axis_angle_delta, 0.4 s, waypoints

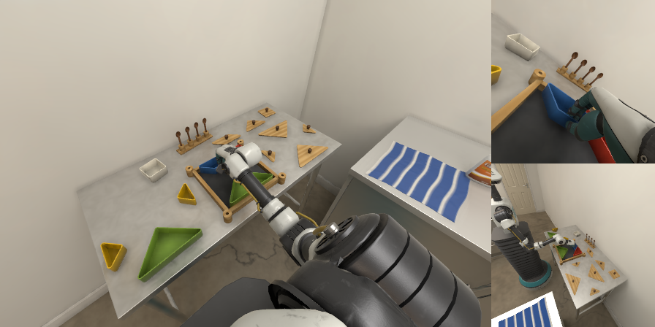R 569 -359 906, 27 1 -96, 96 -1 27, 0, tips 15 38 124, 23 52 125, 6 52 125, -10 42 56, -22 42 51. Base. Head -40 46. Camera 55 -56 1530, 53 -44 -72, -64 -77 0

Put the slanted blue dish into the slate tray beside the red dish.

position: 0.1 0.0 0.0; rotation: -0.51 -0.85 -0.12 0.1; gripper: 0.3; thumb: 0.0 -0.3 0.0; index: 0.0 0.4 0.0; middle: 0.0 0.3 0.0; ring: 0.0 0.0 0.1; little: 0.0 0.0 0.0
base: 0.0 0.0 0.0
